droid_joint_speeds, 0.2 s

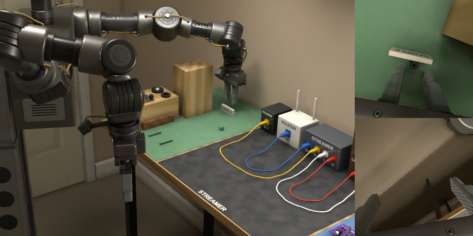R joints 19 129 -28 112 -70 32 101, 259 -627 1072, 0 0 -100, 0 100 0, 110. L joints 91 3 -132 25 -71 38 144, 697 262 850, -1 0 -100, -46 89 0, 30. Torso joints 685. Camera 227 -1757 1782, 12 89 -44, 99 -13 0

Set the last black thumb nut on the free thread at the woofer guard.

[0.01, 0.00, -0.01, 0.00, 0.00, 0.00, 0.00, 0.00, -0.10, -0.01, 0.00, -0.05, 0.08, -0.03, 0.03, 0.73, 0.000]
